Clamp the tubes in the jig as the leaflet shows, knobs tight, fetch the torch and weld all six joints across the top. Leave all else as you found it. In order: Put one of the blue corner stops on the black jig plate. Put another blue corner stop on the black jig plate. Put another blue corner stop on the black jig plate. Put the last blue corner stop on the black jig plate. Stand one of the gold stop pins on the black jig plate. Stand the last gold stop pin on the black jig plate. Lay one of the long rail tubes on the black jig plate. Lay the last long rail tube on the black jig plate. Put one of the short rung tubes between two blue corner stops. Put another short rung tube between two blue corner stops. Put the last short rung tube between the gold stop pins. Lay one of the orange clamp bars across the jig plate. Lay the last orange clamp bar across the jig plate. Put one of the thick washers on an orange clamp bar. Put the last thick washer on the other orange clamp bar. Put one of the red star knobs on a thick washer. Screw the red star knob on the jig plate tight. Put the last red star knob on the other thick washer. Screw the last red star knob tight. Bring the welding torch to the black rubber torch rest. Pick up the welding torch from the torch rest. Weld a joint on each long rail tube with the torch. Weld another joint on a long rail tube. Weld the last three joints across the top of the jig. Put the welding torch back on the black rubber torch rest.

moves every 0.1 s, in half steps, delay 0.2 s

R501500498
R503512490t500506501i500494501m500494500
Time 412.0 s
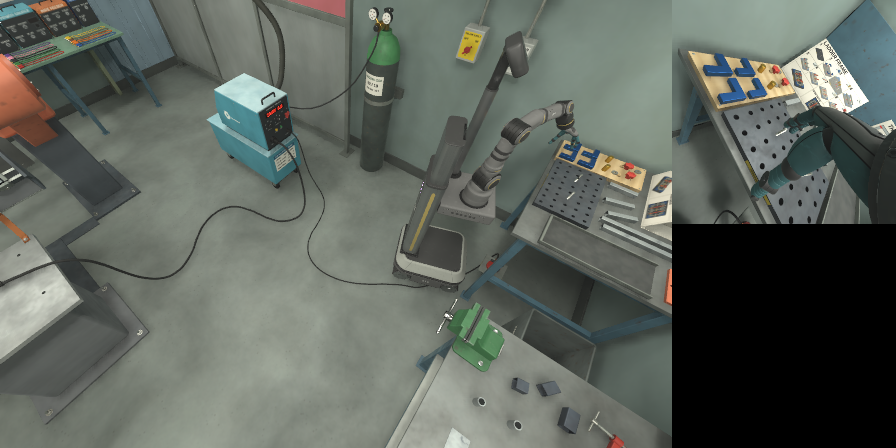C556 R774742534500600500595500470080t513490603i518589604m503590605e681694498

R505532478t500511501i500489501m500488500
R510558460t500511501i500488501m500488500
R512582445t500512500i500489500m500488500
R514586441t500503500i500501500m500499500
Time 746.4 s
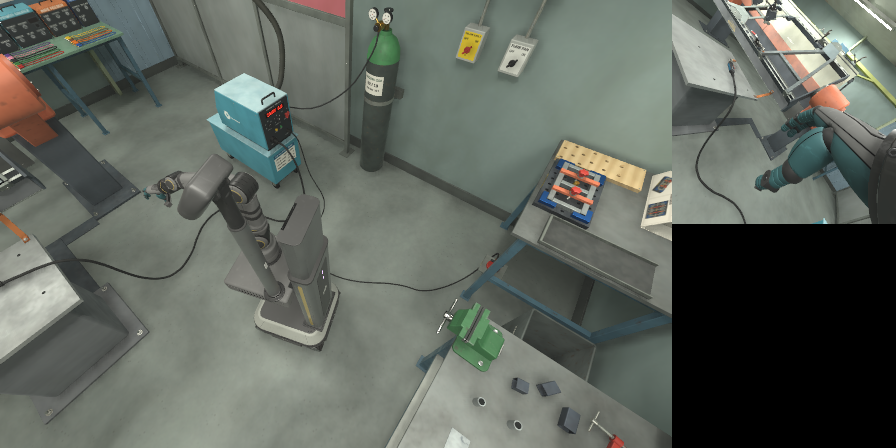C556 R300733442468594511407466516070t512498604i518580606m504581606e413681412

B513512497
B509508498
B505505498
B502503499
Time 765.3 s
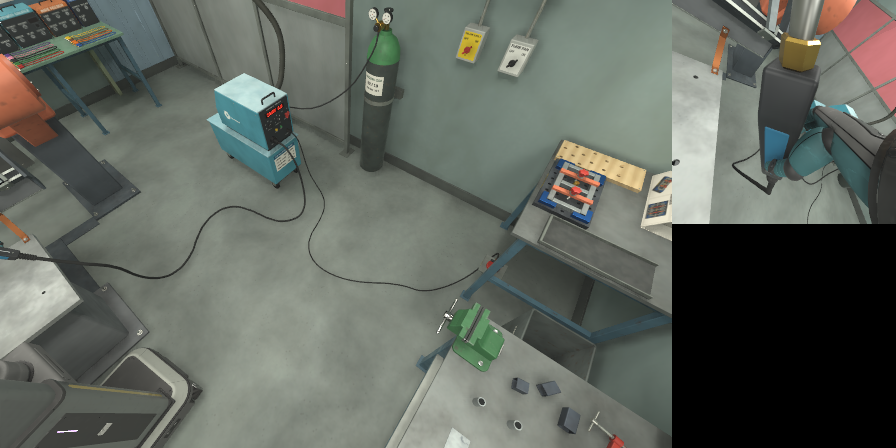C556 R151746386500600500481500598034t512517604i519563605m505564605e182686286

B447461548
B445459550
B443457552
B441455554
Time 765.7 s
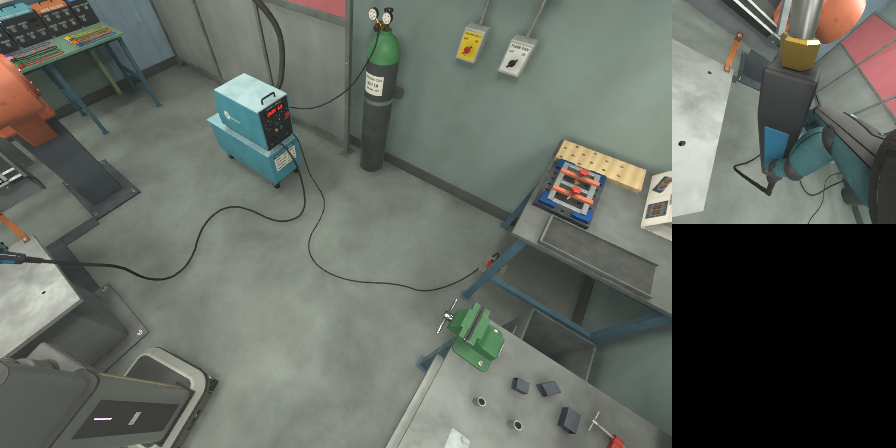C556 R160746381500600500470500595034t512517604i519563605m505564605e199686285

B439454556
B438453557
B438452557
B437452558
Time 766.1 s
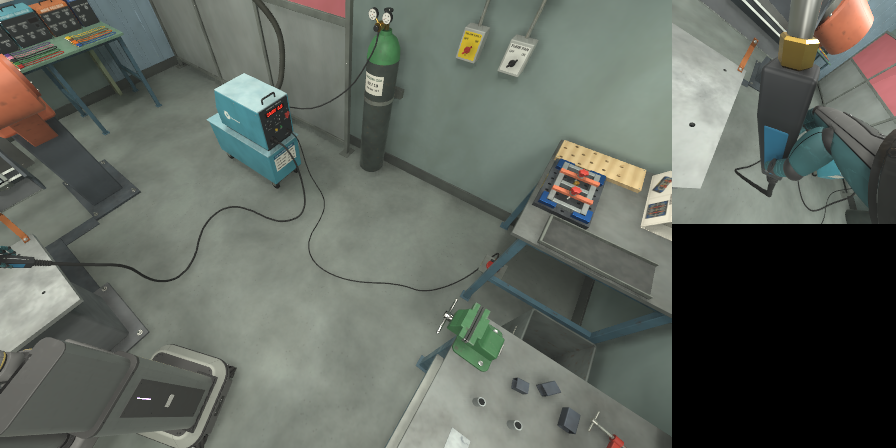C556 R175746376500600500454500589034t512517604i519563605m505564605e233686288

B436452558
B436452558
B436452558
Rt507532488 B437452558
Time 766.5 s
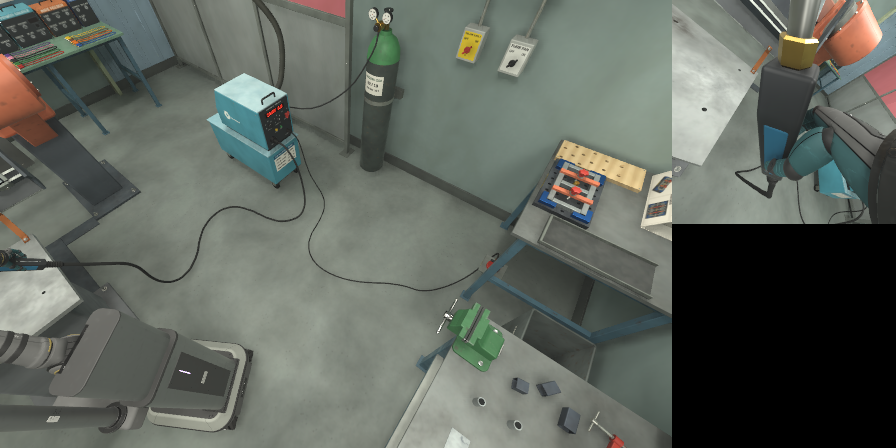C556 R190746373500600500440500580034t512517605i519563605m505564605e262686296

R500494500499502497500 B438453557
B439454555
B441455554
B443456553
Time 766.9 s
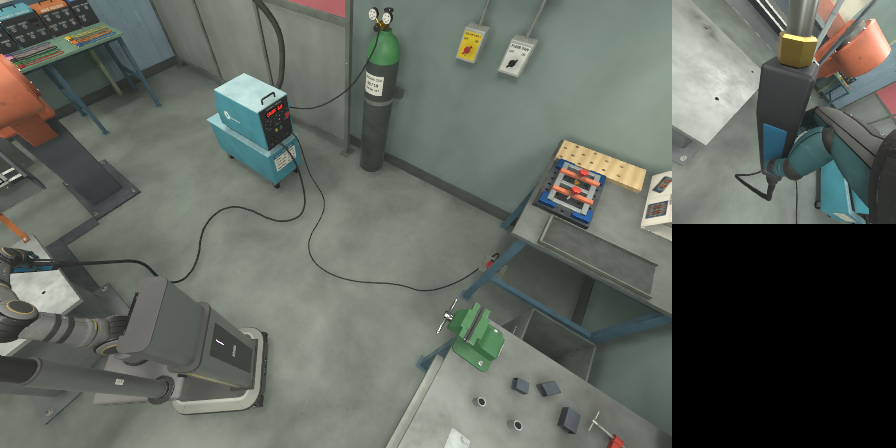C556 R205746373500600500428500570034t514517605i519563605m505563605e288686309

B445458551
B447461548
Rt503532488 B449463545
B452465543
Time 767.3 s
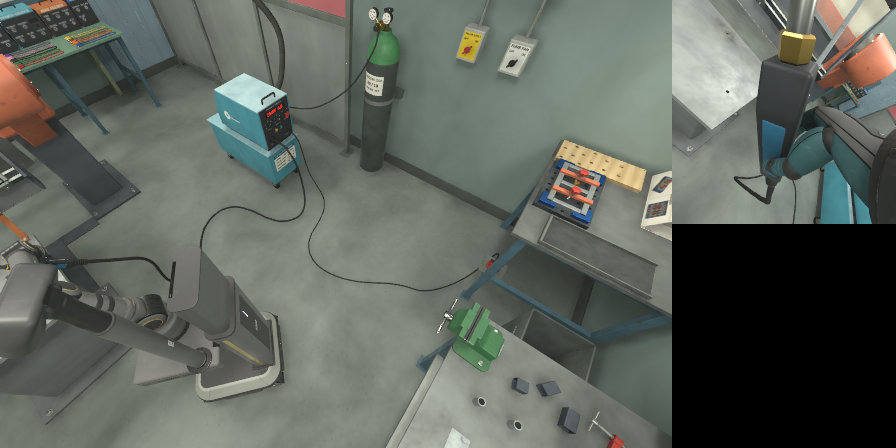C556 R216746375501600500420500560034t515517605i518563605m505563605e304687319

B456467540
B460470537
B463473533
R498494499500500500500 B466476530
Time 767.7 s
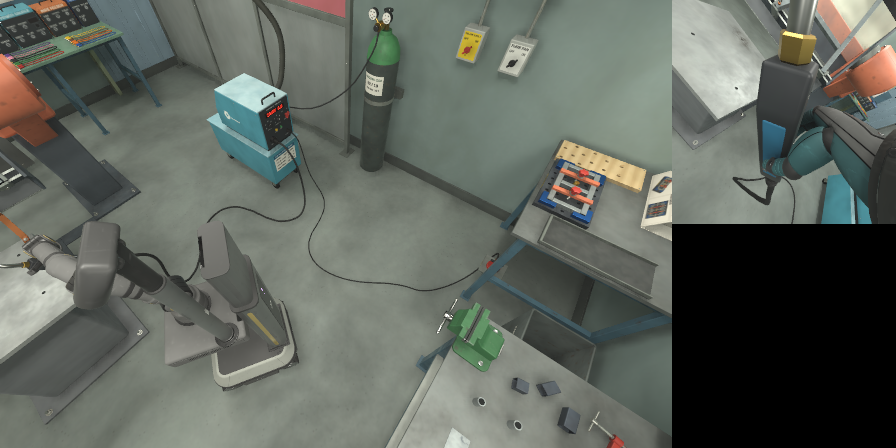C556 R229746378501600500413500549033t515517605i518563605m505563605e324687336

Rt502532488 B470479526
B475482522
B480486518
B484489515
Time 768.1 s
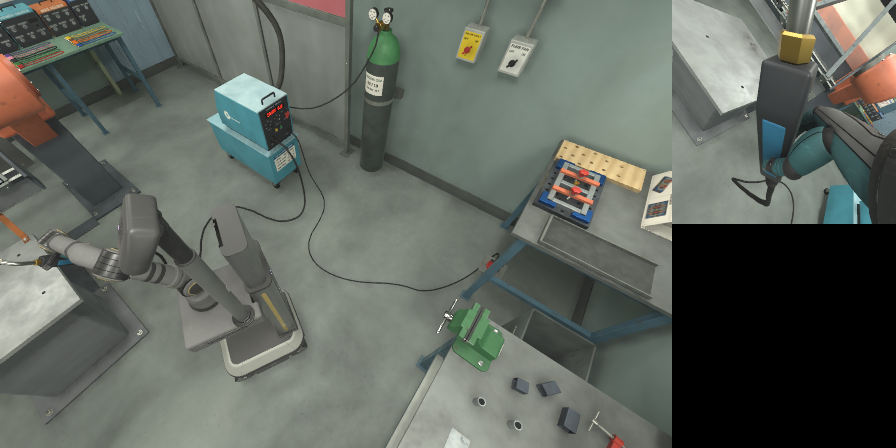C556 R236746381500600500409500541033t515517605i518563605m505563605e334687347

B488492511
R501494498 B493495507
hold
B497501503
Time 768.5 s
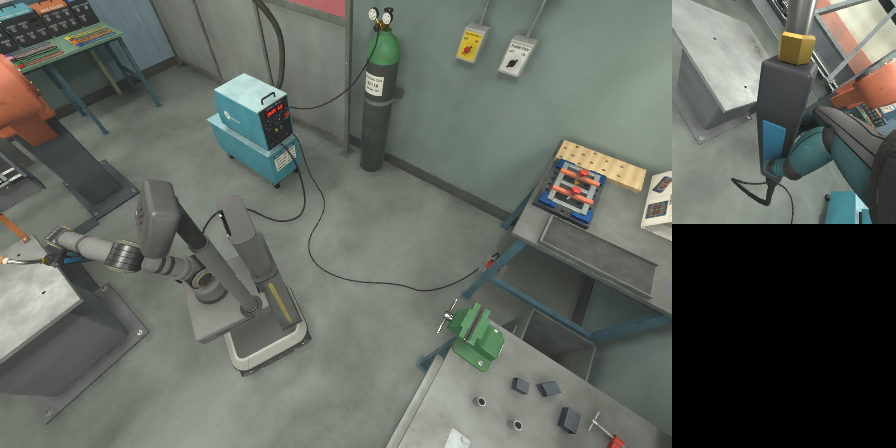C556 R238746382500600500408500538033t514517605i518563605m505563605e337687351

B493504506
B487507510
B482510514
B477513518
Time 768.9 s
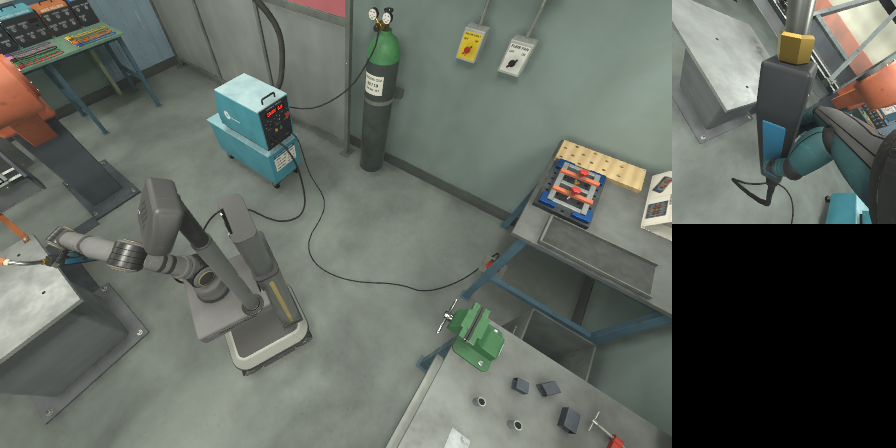C556 R240746381500600500407500537033t514517605i518563605m505563605e339687351

Rt502532488 B473515523
B468517527
B463520530
B459522533
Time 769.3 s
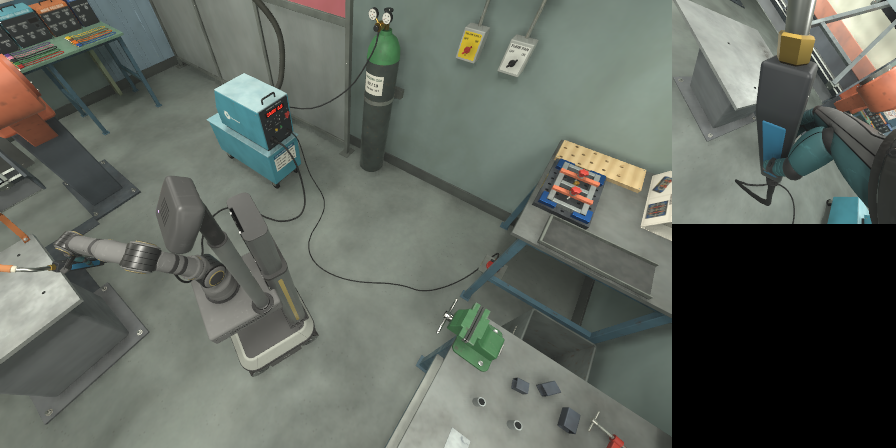C556 R249746375500600500405500532033t514517605i518563605m505563605e350686349

B455524537
B451525541
B447527544
B444529546
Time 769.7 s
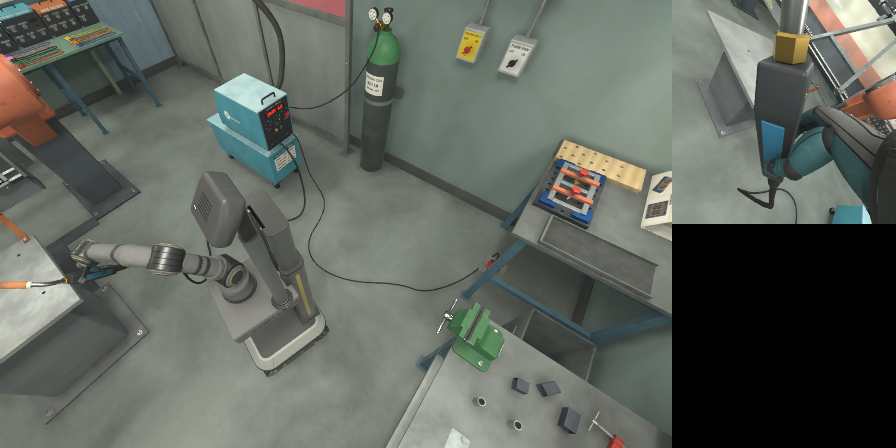C556 R271746362500600500402500522033t513517605i518563605m505563605e377687347

B441531548
B438532550
B435533553
B433534555
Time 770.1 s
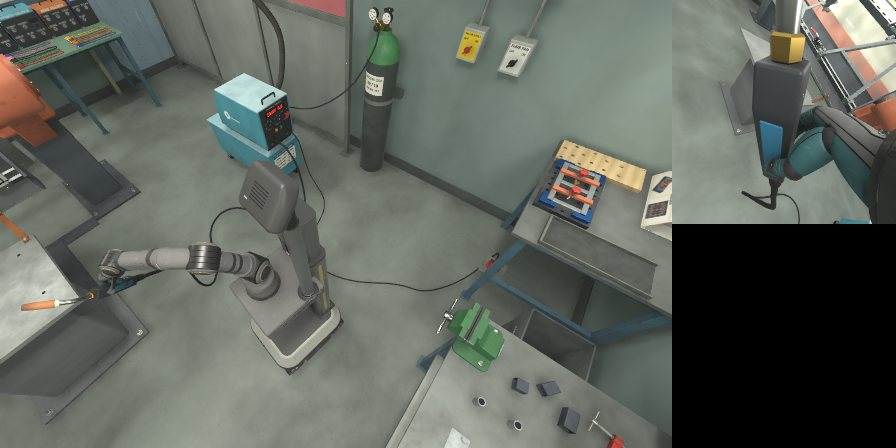C556 R300746350500600501400500509033t513517605i518563605m505563605e408687349

B432534556
B430535557
B429535558
B428536558
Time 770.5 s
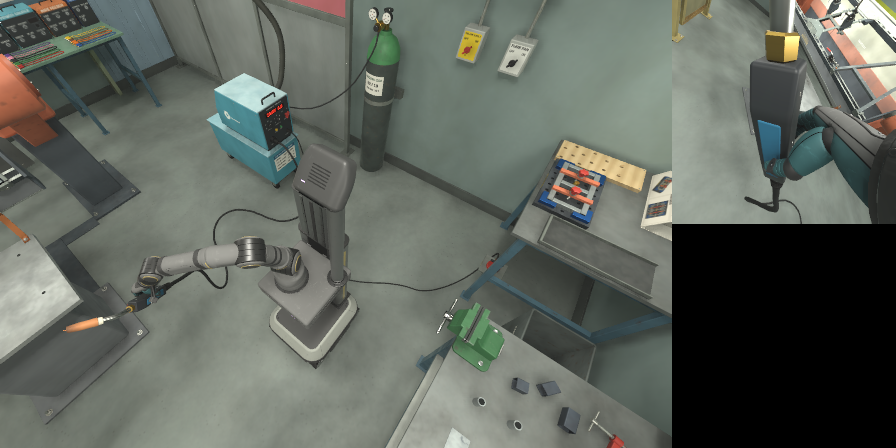C556 R335746340500600501400500494033t513517605i518563605m505563605e442687357

B428536558
B429536558
B429535558
B430535557
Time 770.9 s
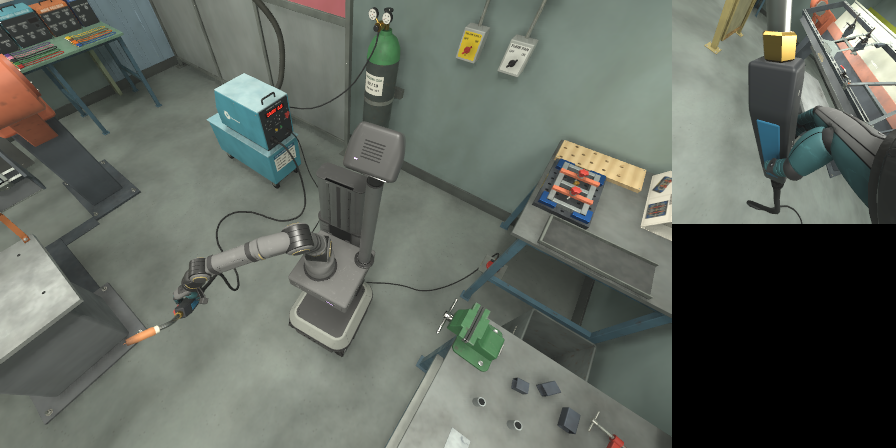C556 R373746337500600501403500477033t513517605i518563605m504563605e476687370

B431535556
B433534555
B435533554
B437532552
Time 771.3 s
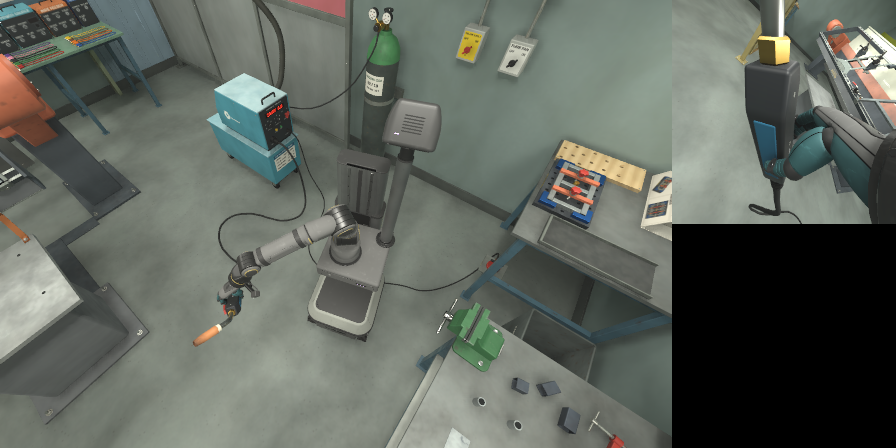C556 R406746338500600501407500464033t513517605i518563605m505563605e499687383

B440531549
B443529546
B446528544
B449526541
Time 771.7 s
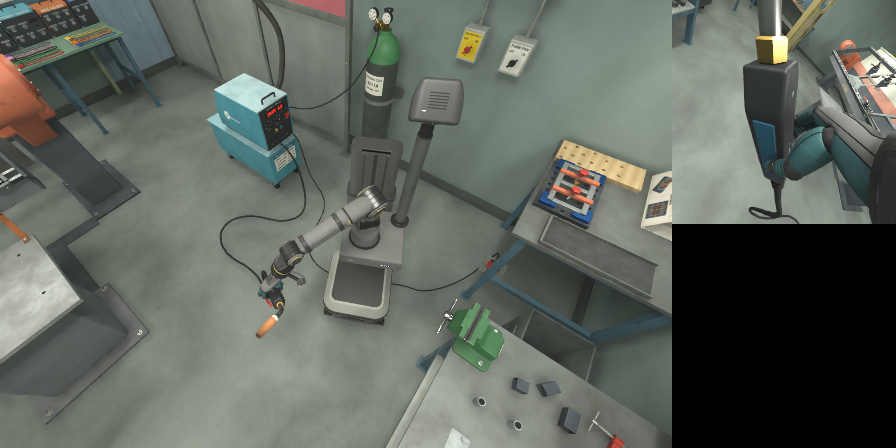C556 R444746346500600501414500449033t513517605i518563605m505563605e531687408

B454524538
B458522535
B462520532
B466518528
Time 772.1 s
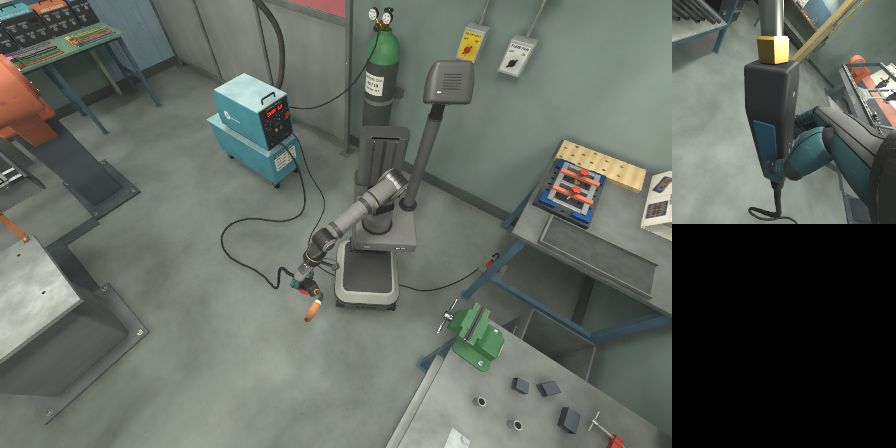C556 R469746355500600501420500440033t513517605i518563605m505563605e548687426

B471516524
B476513520
B481510516
B486508512
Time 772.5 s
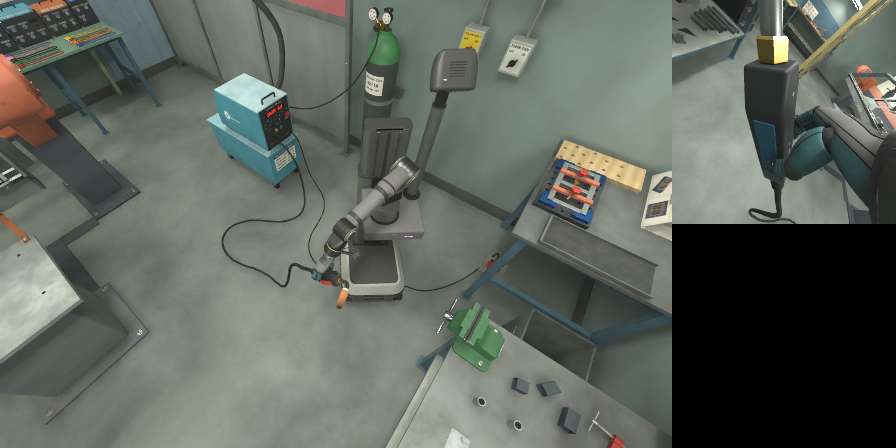C556 R483746362500600501425500434033t513517605i518563605m505563605e556687436

B491505507
hold
hold
hold
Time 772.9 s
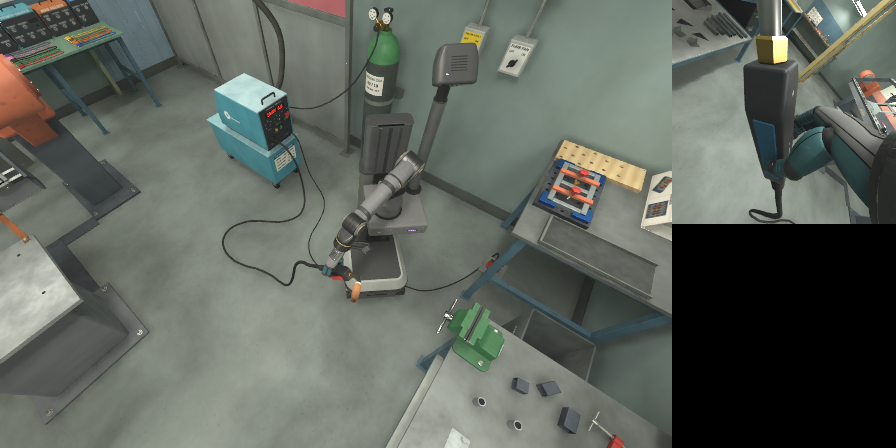C556 R491746366500600501427500432033t513517605i518563605m505563605e561687443

hold
hold
hold
hold
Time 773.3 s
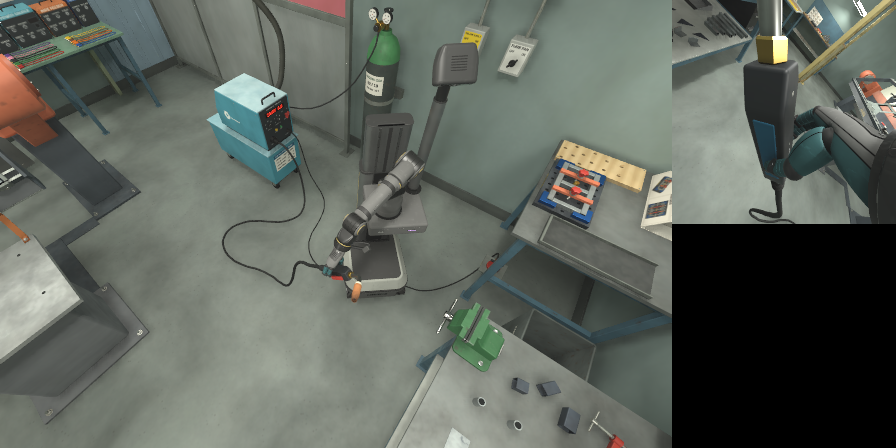C556 R491746366500600501427500432033t513517605i518563605m505563605e560687443

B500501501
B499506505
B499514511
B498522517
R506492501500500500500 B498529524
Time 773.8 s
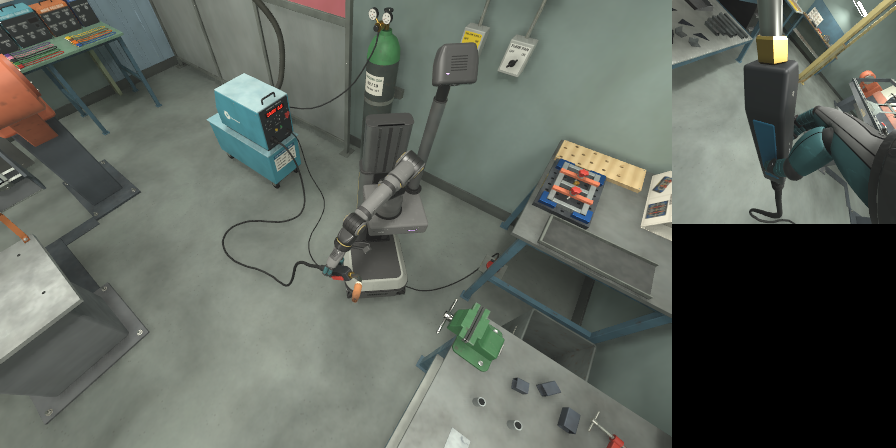C556 R493746366500600501428501431033t513517605i518563605m505563605e563687443

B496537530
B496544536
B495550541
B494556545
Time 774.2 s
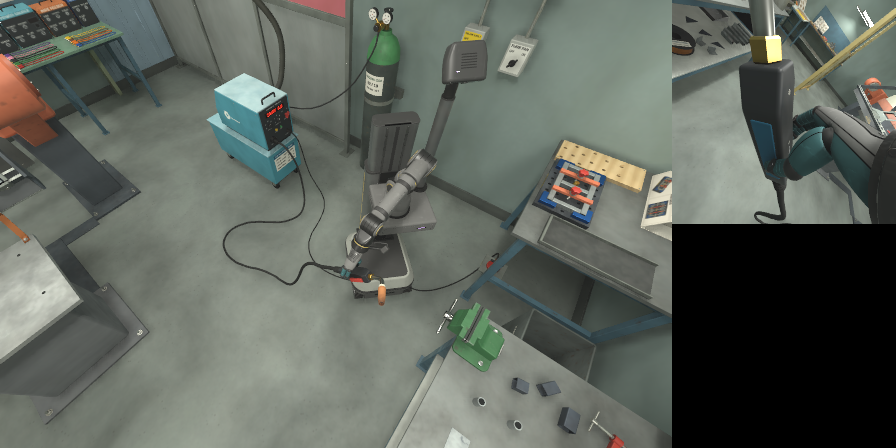C556 R514746364500600501433501426033t513517605i518563605m505563605e581687446

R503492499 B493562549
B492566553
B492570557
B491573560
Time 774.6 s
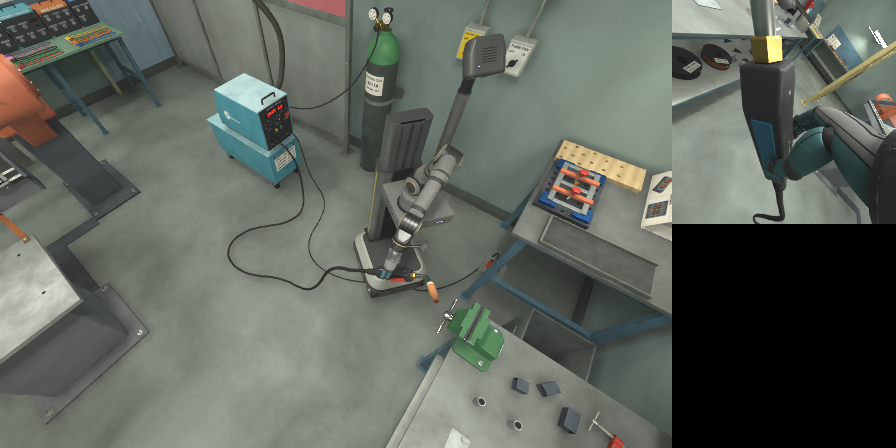C556 R547746364500600501441501419033t513517605i518563605m505563605e602687452

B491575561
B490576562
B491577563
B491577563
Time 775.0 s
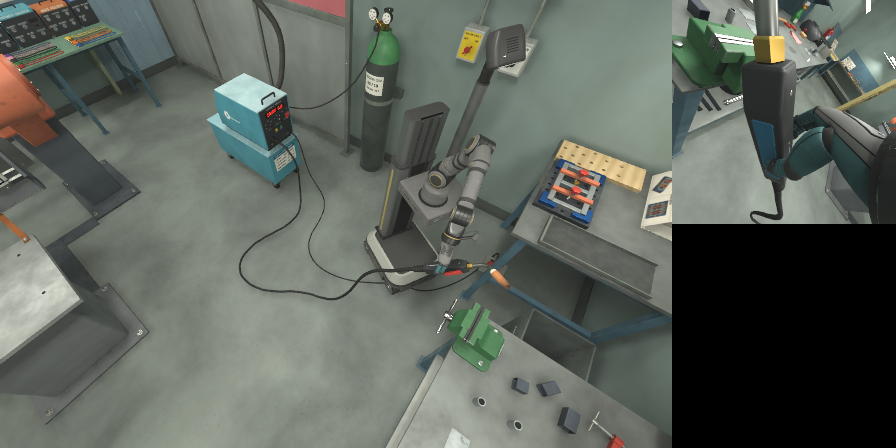C556 R603746372500600501457501410033t513517605i518563605m505563605e643687471

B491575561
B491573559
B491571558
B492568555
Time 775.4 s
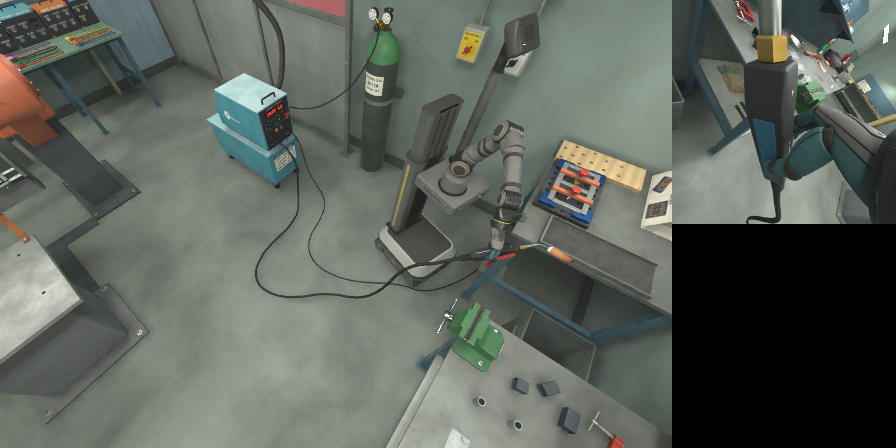C556 R652746388500600501474501404033t513517605i518563605m505563605e674687493

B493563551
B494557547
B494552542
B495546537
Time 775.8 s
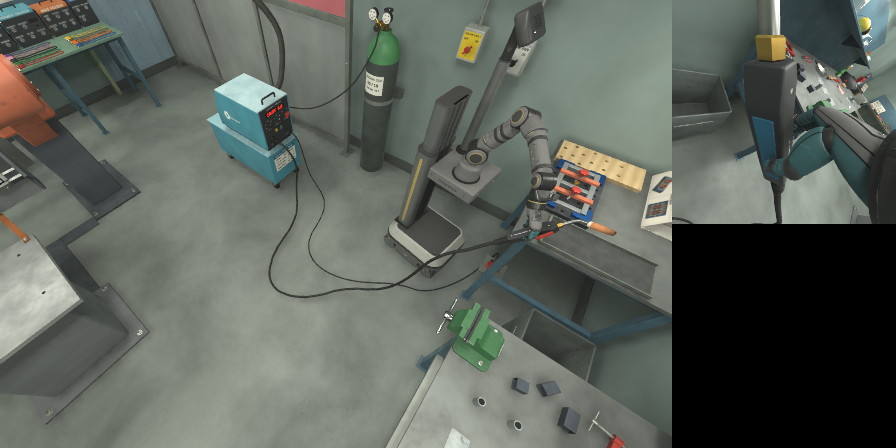C556 R688746407499600501487501401033t514517605i517563606m505563605e693687511

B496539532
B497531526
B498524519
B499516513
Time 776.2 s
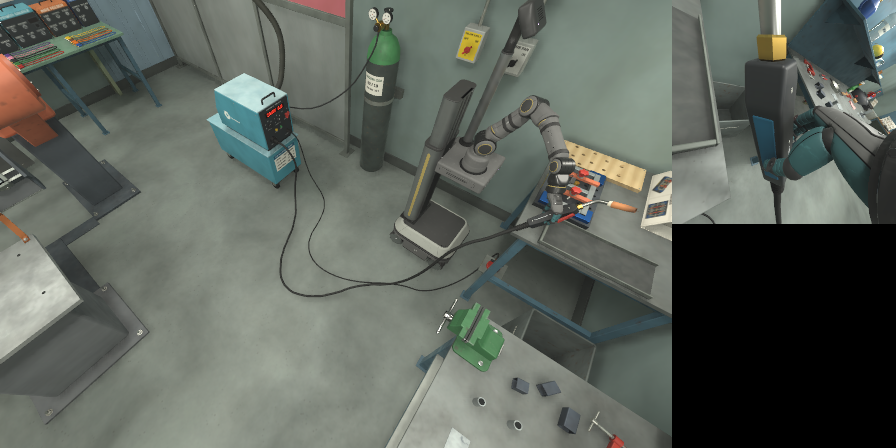C556 R714746426499600501498501400033t514517605i517563606m505563605e708687529

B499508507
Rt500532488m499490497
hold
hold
